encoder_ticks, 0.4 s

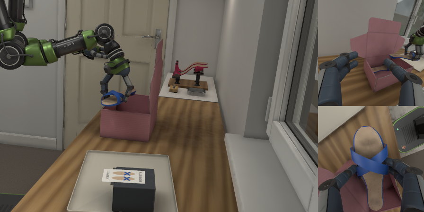R joints -12 9 102 -23 -80 -146, 556 -162 174, -3 -1 -100, -91 42 3, 63, tips 0 -40 145, 12 37 146, -12 43 147. L joints 33 -11 105 87 -104 6, 496 212 269, 86 -51 -9, -51 -86 0, 59, tips 0 39 145, 12 -38 146, -12 -38 146. Torso joints 690. Base. Camera 657 -1600 555, 5 96 -27, 100 -2 9
1910,2147,3213,1785,1138,387,63,0,-40,145,12,37,146,-12,43,147,2418,1918,3247,3041,870,2122,59,0,39,145,12,-38,146,-12,-38,146,690,0,0,2048

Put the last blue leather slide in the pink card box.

1796,2246,3086,1841,1181,329,49,0,-27,143,12,29,146,-12,30,146,2419,1918,3247,3041,869,2121,59,0,39,145,12,-38,147,-12,-38,147,690,0,0,2048
